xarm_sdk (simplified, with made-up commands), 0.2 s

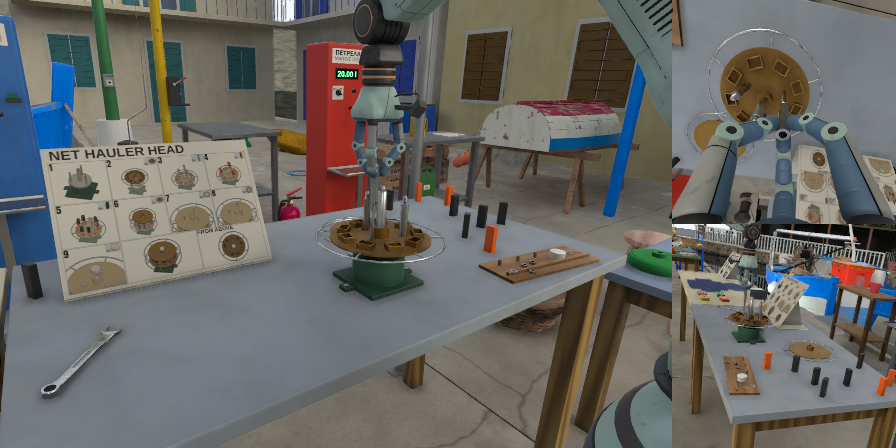R 514 -117 250, 0 -1 -100, 51 86 -1, 10, tips 0 -14 146, 11 5 146, -11 6 146. Base. Camera -1 500 403, 67 -67 -31, -70 -71 2
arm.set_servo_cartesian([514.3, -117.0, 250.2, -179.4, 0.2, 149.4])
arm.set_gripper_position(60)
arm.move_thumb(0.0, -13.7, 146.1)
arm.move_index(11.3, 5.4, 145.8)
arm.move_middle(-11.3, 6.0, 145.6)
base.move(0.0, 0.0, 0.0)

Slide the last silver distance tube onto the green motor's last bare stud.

arm.set_servo_cartesian([514.4, -116.9, 245.3, -179.4, 0.3, 149.4])
arm.set_gripper_position(0)
arm.move_thumb(0.0, -4.1, 141.2)
arm.move_index(-0.1, -3.0, 138.8)
arm.move_middle(-0.1, -1.5, 138.7)
